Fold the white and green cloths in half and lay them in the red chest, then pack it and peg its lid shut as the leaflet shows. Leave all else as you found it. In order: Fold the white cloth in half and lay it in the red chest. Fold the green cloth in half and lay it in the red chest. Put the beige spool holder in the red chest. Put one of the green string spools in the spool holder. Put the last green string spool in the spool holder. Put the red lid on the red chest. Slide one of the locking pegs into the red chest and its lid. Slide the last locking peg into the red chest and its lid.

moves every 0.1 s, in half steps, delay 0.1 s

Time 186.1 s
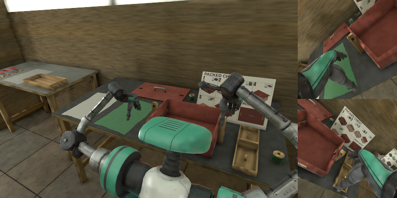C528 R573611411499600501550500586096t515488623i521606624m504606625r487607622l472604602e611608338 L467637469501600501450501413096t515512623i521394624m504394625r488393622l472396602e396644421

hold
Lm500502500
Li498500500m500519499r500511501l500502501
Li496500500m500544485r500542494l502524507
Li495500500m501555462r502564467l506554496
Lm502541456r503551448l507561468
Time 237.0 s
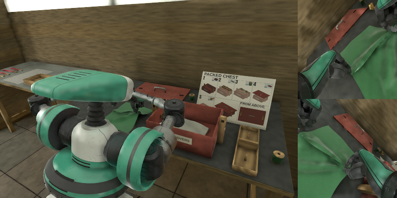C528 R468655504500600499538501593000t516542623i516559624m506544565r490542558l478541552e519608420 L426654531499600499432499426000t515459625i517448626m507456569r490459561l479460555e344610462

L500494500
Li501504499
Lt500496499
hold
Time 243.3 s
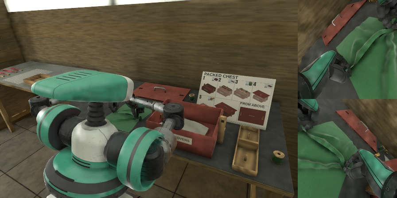C528 R468666504500600499538501593000t516542623i516559624m506544565r490542558l478541552e518613420 L425668532499600499433499426000t516462621i517445622m507456570r490460562l479461556e343613461

L497498490t500499501i500502500m500500497r500500497l500500498
L496500491t500501501i500500501m500500497l500500498
L496500491t499502501i499498501m500500497r500499497l500500498
Lt499502501m500499498r499499499l500499499
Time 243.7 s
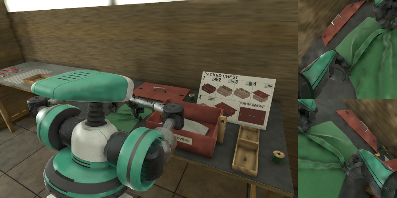C528 R468666504500600499538501593000t516542623i516559624m506544565r490542558l478541552e518613420 L424668530500600499433499426000t516462622i517445623m507456567r491460559l479461554e342612460

Lt499502501i499498501m500499500r499498500
Lt500503501m500500502r499499502l500499501
Li500498501m500501503r500500503l500500502
Lt500500501i500500501m500501503l500500503
Lt500497499i500502499m500500501r500500501l500500501
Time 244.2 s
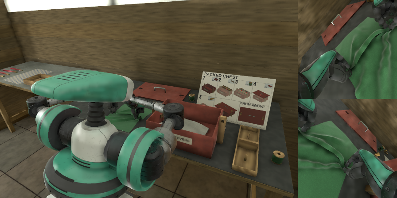C528 R468666504500600499538501593000t516542623i516559624m506544565r490542558l478541552e518613420 L424668529499600499433499426001t515466623i516443624m507456568r490459561l478460554e342612460

L500500500t500495499i500503499m500499499r500499499l500500499
L500498500t500495499i500504499m500499498r500499498
L500496500m500500498r500499498l501500498
Lr500500498l501499499
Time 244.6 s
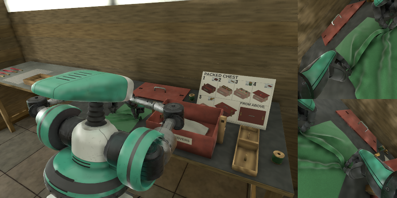C528 R468666504500600499538501593000t516542623i516559624m506544565r490542558l478541552e518613420 L424667529499600498433498426000t515462623i516445624m507456567r490458560l478460554e342612460

L500496500m500500499
L500496500t500497499i500503499
L500496500
L499494498
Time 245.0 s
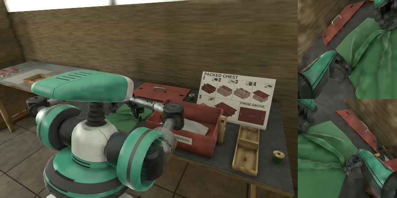C528 R468666504500600499538501593000t516542623i516559624m506544565r490542558l478541552e518613420 L424667529499600498433498426000t515462623i516446624m507456566r490458558l479459553e342612460

L499494498
R500492500 L500490500
R500486500 L502484499
R502478499 L502476499
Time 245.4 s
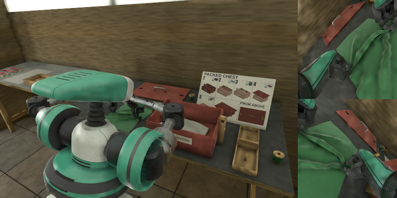C528 R468665504500600499538501593000t516542623i516559624m506544565r490542558l478541552e518613420 L424665529499600499433499426000t515461623i516446624m507456566r490458558l479459553e341612459

R502472499 L500470500
R500466500 L500464500
R500464500 L500462500
R499464498 L500462500
